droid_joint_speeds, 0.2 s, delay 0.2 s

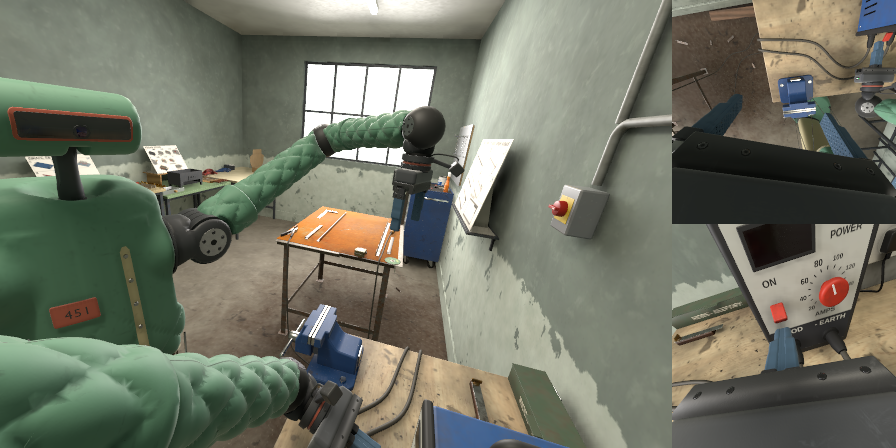R joints 114 1 -127 118 -157 81 -49, 707 200 230, 93 21 -31, 22 -97 0, 0. L joints 0 119 20 114 124 -95 30, 558 494 550, 0 0 -100, 0 -100 0, 110. Torso joints 660. Base. Camera 787 -125 736, -54 78 -32, 80 59 9

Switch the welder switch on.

[0.06, 0.02, 0.04, 0.02, 0.06, -0.02, -0.04, 1.00, 0.00, 0.00, 0.00, 0.00, 0.00, 0.00, 0.00, 0.00, 0.000, 0.000, 0.000, 0.00]
